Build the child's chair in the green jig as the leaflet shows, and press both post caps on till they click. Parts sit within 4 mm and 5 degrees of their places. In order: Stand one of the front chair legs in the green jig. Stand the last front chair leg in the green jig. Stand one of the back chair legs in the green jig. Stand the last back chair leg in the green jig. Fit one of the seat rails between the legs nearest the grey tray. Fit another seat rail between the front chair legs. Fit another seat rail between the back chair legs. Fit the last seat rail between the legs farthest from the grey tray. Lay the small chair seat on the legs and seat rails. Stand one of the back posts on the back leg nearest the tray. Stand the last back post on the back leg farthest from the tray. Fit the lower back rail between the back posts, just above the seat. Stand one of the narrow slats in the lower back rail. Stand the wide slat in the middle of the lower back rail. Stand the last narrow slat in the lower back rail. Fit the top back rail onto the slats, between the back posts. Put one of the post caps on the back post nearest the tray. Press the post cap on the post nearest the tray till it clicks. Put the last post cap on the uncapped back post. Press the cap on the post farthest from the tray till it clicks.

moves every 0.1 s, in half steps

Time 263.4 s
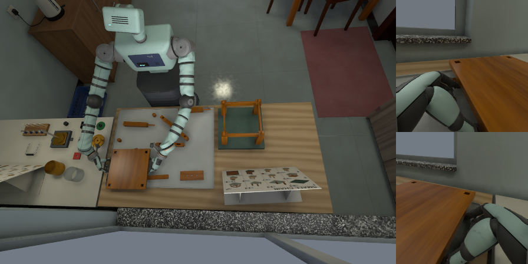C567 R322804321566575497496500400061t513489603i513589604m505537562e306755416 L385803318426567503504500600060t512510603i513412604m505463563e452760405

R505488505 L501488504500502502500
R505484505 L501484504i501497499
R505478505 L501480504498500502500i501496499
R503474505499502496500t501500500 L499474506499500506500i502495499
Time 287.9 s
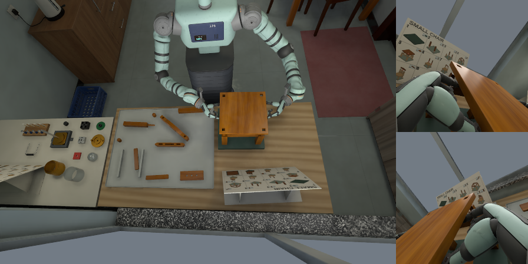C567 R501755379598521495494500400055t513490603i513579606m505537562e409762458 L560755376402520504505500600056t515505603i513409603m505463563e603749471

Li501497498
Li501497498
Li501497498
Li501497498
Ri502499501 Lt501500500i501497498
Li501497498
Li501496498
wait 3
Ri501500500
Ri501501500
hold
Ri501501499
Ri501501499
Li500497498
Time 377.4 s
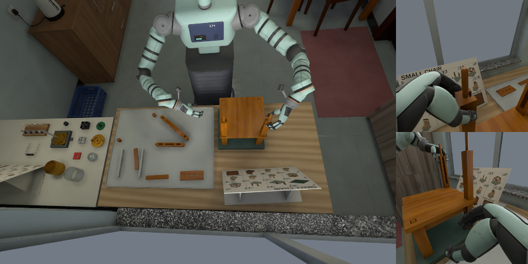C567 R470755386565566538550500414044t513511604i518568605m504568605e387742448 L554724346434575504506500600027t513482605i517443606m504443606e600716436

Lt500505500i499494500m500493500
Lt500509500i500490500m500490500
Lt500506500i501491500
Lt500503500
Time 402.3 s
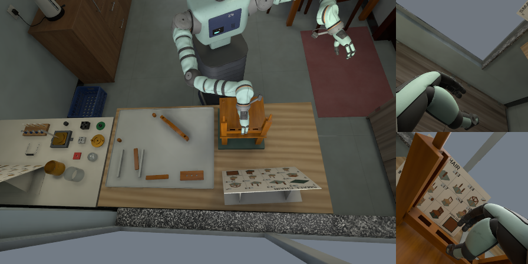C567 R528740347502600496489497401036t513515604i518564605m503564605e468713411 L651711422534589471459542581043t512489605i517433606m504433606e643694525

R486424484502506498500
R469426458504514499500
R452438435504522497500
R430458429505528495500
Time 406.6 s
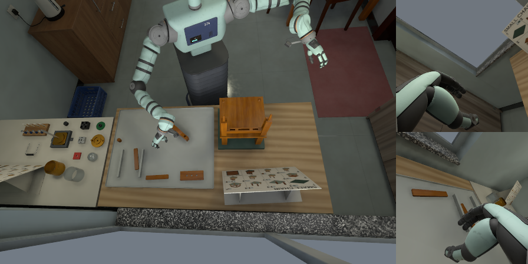C567 R409775343500600499415500448044t512511604i518567605m503568605e386732417 L616711411535589471458542581043t512489605i517433606m504433606e611695516

B501452501
B500463501
B500476501
B500489500
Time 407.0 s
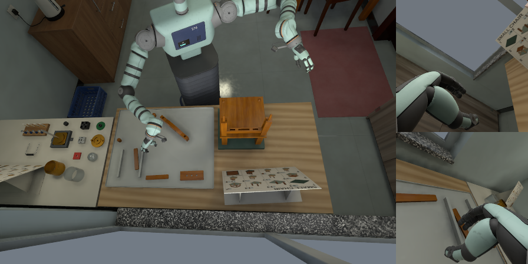C567 R395775339501600499415500447044t512511604i518567605m503568605e370732412 L602710407535589472458542581043t512489605i517433606m504433606e595695511

hold
hold
hold
R494500501
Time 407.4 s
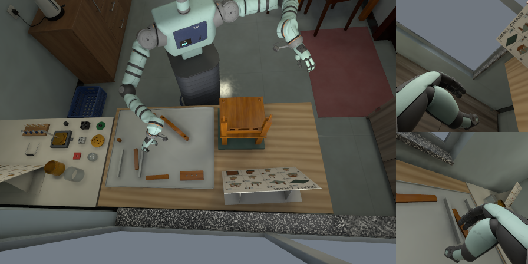C567 R397774339500600498415499447044t512511604i518567605m503568605e370732412 L604711408534589471458542580043t512489605i517433606m504433606e595695511

hold
hold
hold
hold
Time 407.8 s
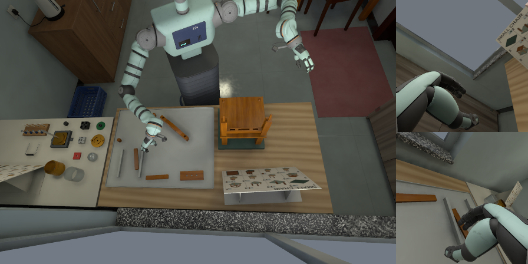C567 R396775339500600498415499447044t512511604i518567605m503568605e370732412 L603711407535589471458542581043t512489605i517433606m504433606e595695511

R487502504500504500500
R467508506500510500500
R447516507500516500500
R428524509500522500500
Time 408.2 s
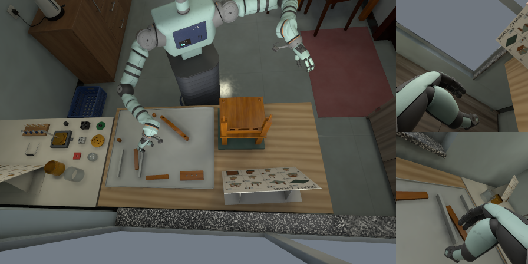C567 R388778340500600499410500456044t512511604i518567605m503568605e367732413 L603711407534589471458542581043t512489605i517433606m504433606e595695511

R414528511500526500500
R406532512502528500500
R406532512502528500500
R416532511500526500500
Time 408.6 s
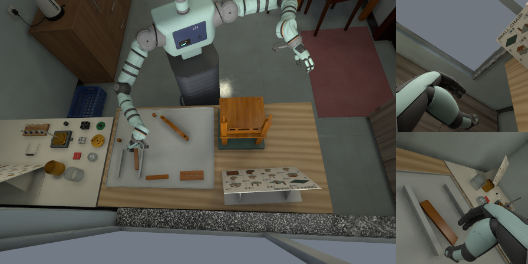C567 R368786342500600500403500475044t512511604i518567605m503568605e362732417 L603711407534589471458542581043t512489605i517433606m504433606e595695511

R434534507500520500500
R457534506500514502500
R479530505
R494524501
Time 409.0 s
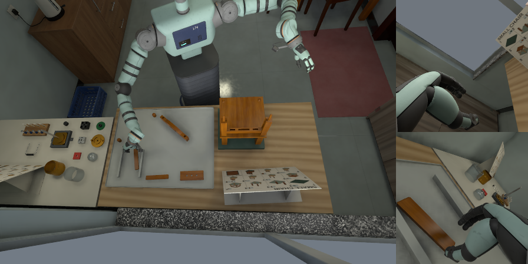C567 R359793343500600500401500484044t512511604i518567605m503568605e363734418 L603711407534589471458542581043t512489605i517433606m504433606e595695511

R502512502
hold
R500496502
hold
R500500502
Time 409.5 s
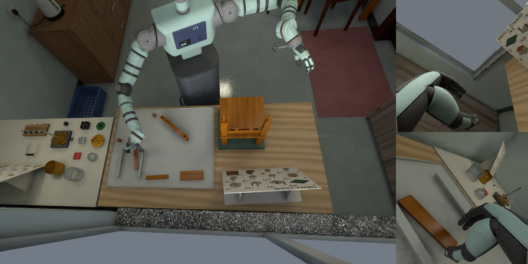C567 R360795343500600500401500484044t512511604i518567605m503568605e363735418 L603711407535589471458542581043t512489605i517433606m504433606e595695511

R500510500
R498522500500502498500
R498526502
R500526502
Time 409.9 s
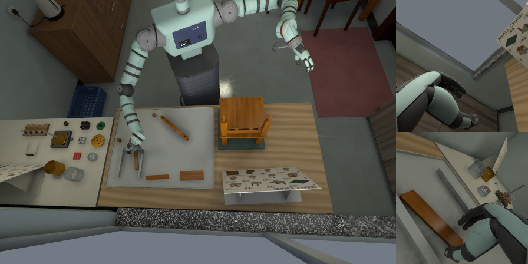C567 R360800343501600500401501485044t512511604i518567605m503568605e365736417 L603711407534589471458542581043t512489605i517433606m504433606e595695511

R500520502
R500514502
R500508502
hold
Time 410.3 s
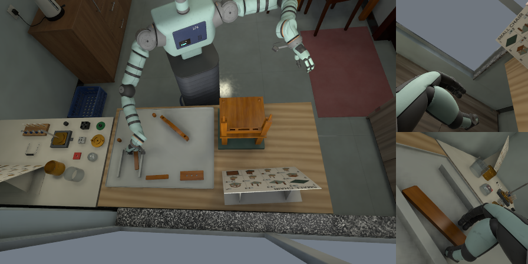C567 R359803343500600500401500485044t512511604i518567605m503568605e367737417 L603711408534589471458542581043t512489605i517433606m504433606e595695511

hold
hold
Rt500506500i500495500m500495500
hold
Rt500506500
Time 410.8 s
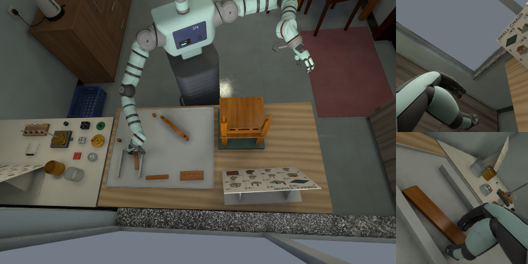C567 R359803343500600500401500485036t513515605i518565605m503564605e367737417 L603711408534589471458542581043t512489605i517433606m504433606e595695511

Rt500505500i500495500m500495500
Rt500504500i500495500m500495500
Rt500504500i500495500
Rt500504500i500495500m500495500
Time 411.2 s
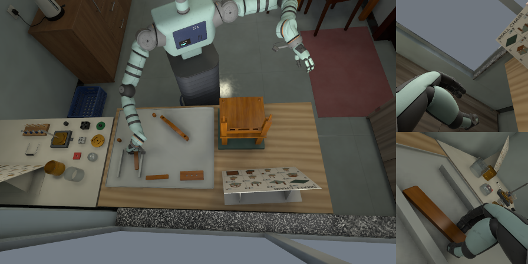C567 R360803343500600500401500485029t513518605i518560605m503559605e367737417 L603711408534589471458542581043t512489605i517433606m504433606e595695511

Rt500505500i500495500m500495500
Rt500505500i500495500
Rt500506500i500495500m500495500
Rt500501500i500495500m500501500
Rt500504499i500498500m500499500
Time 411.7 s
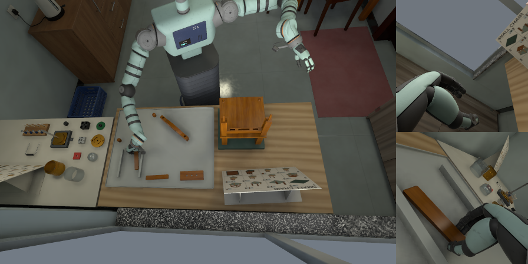C567 R360803343500600500401500485023t513519605i518555606m503556606e367737417 L603711408534589471458542581043t512489605i517433606m504433606e595695511

Rt501509498i499496499m500498499
Rt501515496i499493497m500496498
Rm500496498
R497500504t501515496i500492497m501495498
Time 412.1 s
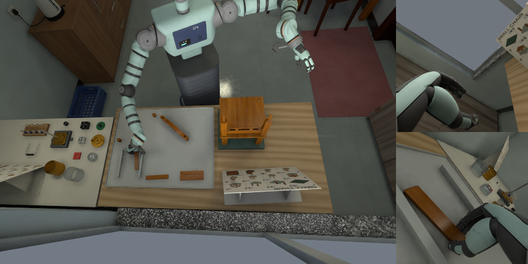C567 R360803343500600500401500485021t513521605i517555605m503555605e367737417 L603711407534589471458542581043t512489605i517433606m504433606e595695511

hold
Rt501514497
Rm500495499
R498490502 L490498501500502502500t500495500i501505500m500505500
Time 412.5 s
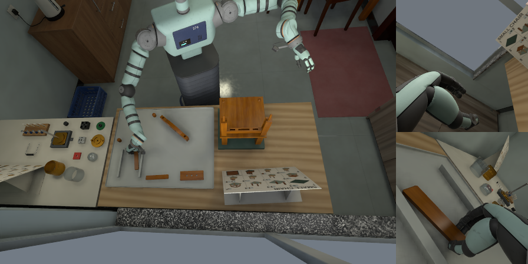C567 R359803343501600500401501485021t513521605i518555605m504555605e367737417 L603711407534589471458542581043t512488605i517433606m504433606e595695511

R498476502 L476502497501506504500t501492499i500506499m500504499
R503454504500498498500e479480503 L459508492503512508500t500498500i500502500
R515434510501494494500e469474508 L439514488504518515500t500496499i500504499m500503499
R536434519504484484500e462478515 L423518486506524519500t501486497i500510498m500506499
